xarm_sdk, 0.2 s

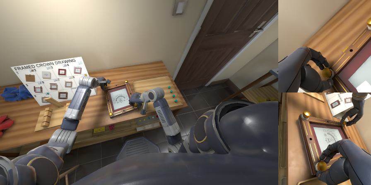R 380 -55 855, 1 0 -100, 59 80 0, 27, tips 16 26 124, 24 68 126, 6 67 125, -10 41 63, -22 40 57. L 594 157 854, 0 -1 -100, -99 14 0, 31, tips 16 -24 125, 23 -69 126, 6 -70 125, -10 -41 63, -21 -40 57. Base. Head -13 57. Camera 100 -15 1467, 53 -12 -84, -22 -97 0
right.set_servo_cartesian([380.2, -54.6, 855.2, 179.9, 0.5, 143.5])
right.set_gripper_position(235)
right.move_thumb(15.5, 26.1, 124.5)
right.move_index(23.7, 67.7, 125.7)
right.move_middle(6.2, 67.5, 125.1)
right.move_ring(-9.7, 41.0, 62.6)
right.move_little(-21.9, 39.8, 56.9)
left.set_servo_cartesian([594.2, 157.4, 853.9, 179.9, -0.4, -98.3])
left.set_gripper_position(273)
left.move_thumb(15.7, -23.9, 124.8)
left.move_index(23.2, -69.3, 125.5)
left.move_middle(5.9, -70.2, 125.3)
left.move_ring(-9.8, -40.7, 63.2)
left.move_little(-21.2, -39.7, 57.2)
base.move(0.0, 0.0, 0.0)
head.move(-13.0, 57.3)

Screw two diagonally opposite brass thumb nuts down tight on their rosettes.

right.set_servo_cartesian([379.9, -55.2, 854.7, 180.0, -0.1, 171.0])
right.set_gripper_position(168)
right.move_thumb(14.5, 31.1, 124.5)
right.move_index(23.7, 61.7, 125.7)
right.move_middle(6.2, 62.5, 125.1)
right.move_ring(-9.7, 40.7, 66.1)
right.move_little(-21.5, 38.5, 59.3)
left.set_servo_cartesian([595.1, 156.7, 854.1, 180.0, 0.1, -77.3])
left.set_gripper_position(191)
left.move_thumb(14.7, -30.9, 124.8)
left.move_index(23.2, -64.3, 125.5)
left.move_middle(5.9, -65.2, 125.3)
left.move_ring(-9.8, -40.7, 66.3)
left.move_little(-21.1, -38.6, 59.5)
head.move(-12.9, 57.2)
